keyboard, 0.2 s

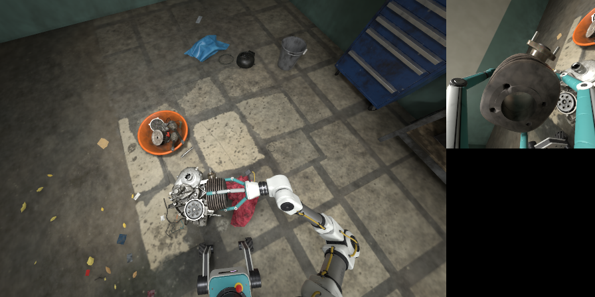R -42 712 44, -96 25 -9, 25 97 1, 132, tips 0 -69 201, 55 47 198, -60 47 198. Base. Head -6 69. Camera 1428, 0 94 35, 100 0 0

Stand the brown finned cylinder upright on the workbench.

> r3 x15
